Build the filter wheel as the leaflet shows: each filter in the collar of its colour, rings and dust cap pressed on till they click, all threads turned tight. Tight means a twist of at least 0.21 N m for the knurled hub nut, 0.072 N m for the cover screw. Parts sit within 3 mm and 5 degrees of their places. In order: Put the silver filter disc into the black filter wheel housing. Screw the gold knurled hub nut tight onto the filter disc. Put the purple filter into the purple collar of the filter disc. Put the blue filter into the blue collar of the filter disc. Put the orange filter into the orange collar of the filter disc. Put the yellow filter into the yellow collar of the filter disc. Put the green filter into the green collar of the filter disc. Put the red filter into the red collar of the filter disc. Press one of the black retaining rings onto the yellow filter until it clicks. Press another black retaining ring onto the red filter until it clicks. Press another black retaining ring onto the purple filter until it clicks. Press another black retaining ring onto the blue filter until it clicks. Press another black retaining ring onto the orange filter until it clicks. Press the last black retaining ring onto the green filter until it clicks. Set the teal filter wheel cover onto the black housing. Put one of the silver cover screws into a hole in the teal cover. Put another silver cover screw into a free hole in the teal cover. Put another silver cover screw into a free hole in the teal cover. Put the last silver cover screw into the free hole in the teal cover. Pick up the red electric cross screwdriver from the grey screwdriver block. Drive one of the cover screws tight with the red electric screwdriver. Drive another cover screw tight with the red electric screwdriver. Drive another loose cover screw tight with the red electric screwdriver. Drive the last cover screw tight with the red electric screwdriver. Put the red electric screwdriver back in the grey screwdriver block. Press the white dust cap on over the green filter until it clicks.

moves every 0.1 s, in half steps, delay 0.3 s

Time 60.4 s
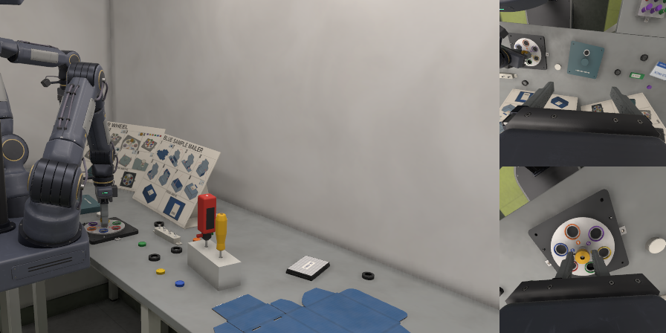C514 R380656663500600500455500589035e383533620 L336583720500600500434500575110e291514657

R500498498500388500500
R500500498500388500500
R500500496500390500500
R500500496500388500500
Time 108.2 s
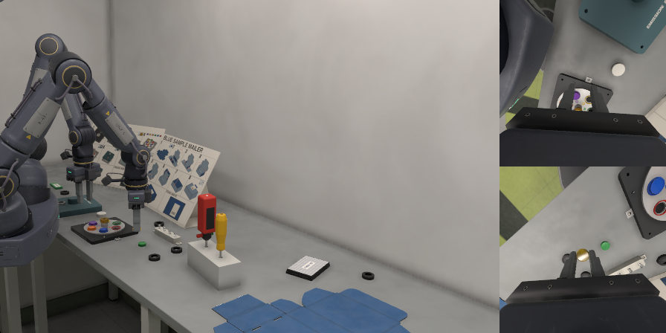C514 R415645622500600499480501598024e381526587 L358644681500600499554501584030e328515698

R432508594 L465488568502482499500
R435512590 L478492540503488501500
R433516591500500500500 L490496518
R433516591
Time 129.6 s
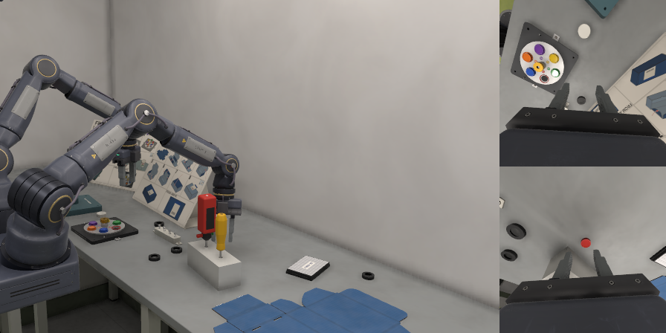C514 R484652614499598480600500495041e424556593 L394631693500600500536500593051e335532659

R498498498
R498502498
R498516498
R500530498
R500538496
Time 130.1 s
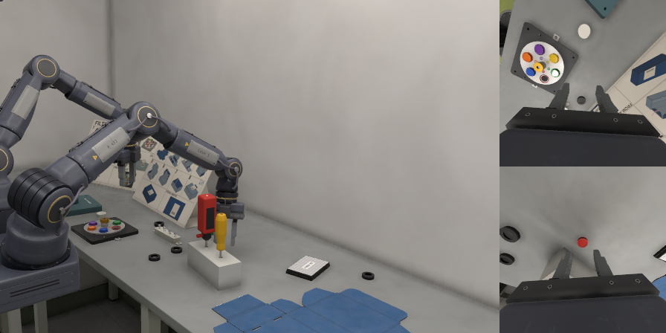C514 R485653612498598480600500490041e425557592 L394631693500600500536500593051e335532659

R500538496
R498534498
R498526498
R498514498
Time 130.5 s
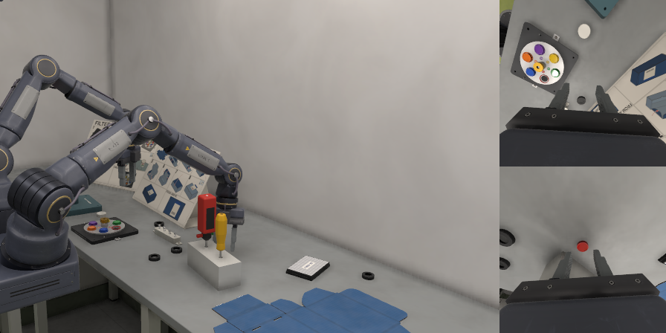C514 R485659612498598480600500491041e426560593 L394631693500600500536500593051e335532659

hold
hold
R500498498500500498478
hold
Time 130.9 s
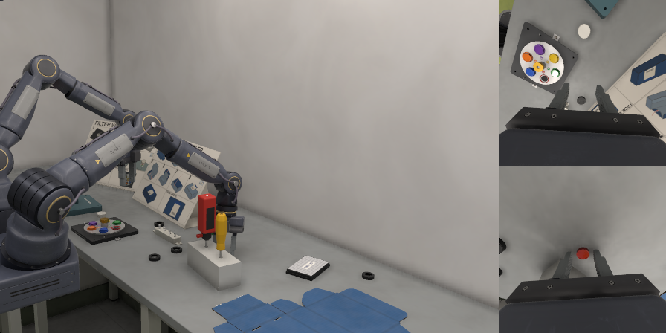C514 R485664612498598480600500491041e427564594 L394631693500600500536500593051e335532659

hold
hold
hold
hold
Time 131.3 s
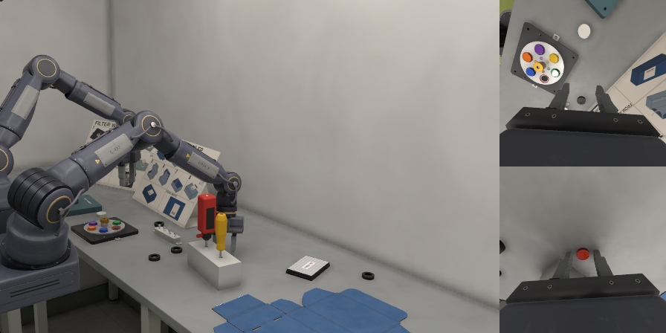C514 R485665612499598480600499491041e427564594 L394631693500600500536500593051e335532659

hold
hold
R498498498500500500494
hold
hold
R500498498
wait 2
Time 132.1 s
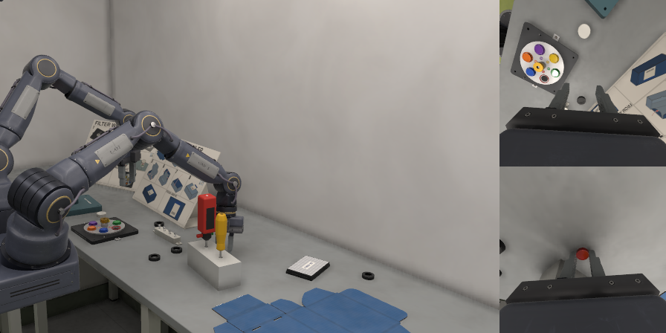C514 R485664612499598480600500491024e427564594 L394631693500600500536500593051e335532659

hold
R500482498
R498464498500498500500
R498454500500486500500
R494454502500472500500
R488460509500464502500
R483464515500462500500
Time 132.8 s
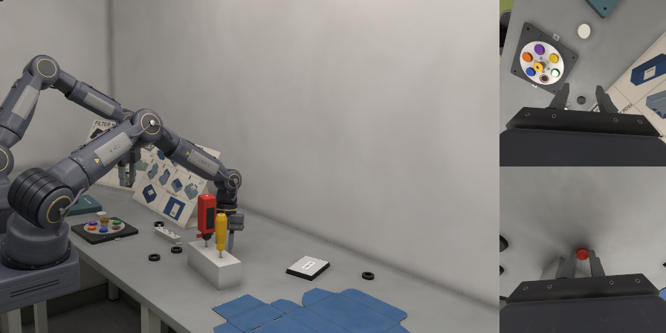C514 R485661612499598480600500491024e426562594 L394631693500600500536500593051e335532659

R479472519500462500500
R475478523500462500500
R471484525500460500500
R467486528500460500500
